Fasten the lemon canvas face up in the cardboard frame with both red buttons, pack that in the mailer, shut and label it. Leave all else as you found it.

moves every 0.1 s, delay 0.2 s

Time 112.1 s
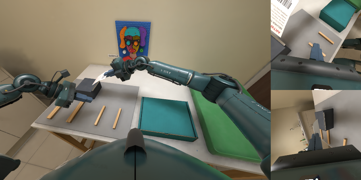C546 R462578354411542517542591492000e575558307 L446593323568571521531498405000e367550249 E500546

R544502478
R544501477499499498500
R545501477
R545501478499499498500
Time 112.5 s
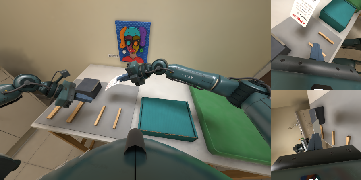C546 R480579344412545516544589492000e594558300 L446593323568571521531498405000e367550249 E500546

R545502478499499498500
R544501477499499498500
R544501477499499498500
R545501477
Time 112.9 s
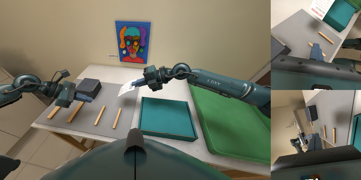C546 R499579334413548515547588492000e611557288 L446593323568571521531498405000e367550249 E500546

R545502478500499498500
R545502478499498498500
R544501478499499498500
R542501479
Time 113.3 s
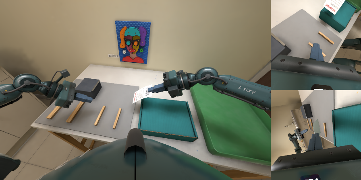C546 R518579325415550514550586492000e624553271 L446593323568571521531498405000e367550249 E500546

R538501480500499499500
R530501485
R520501491499499499500
R509501496
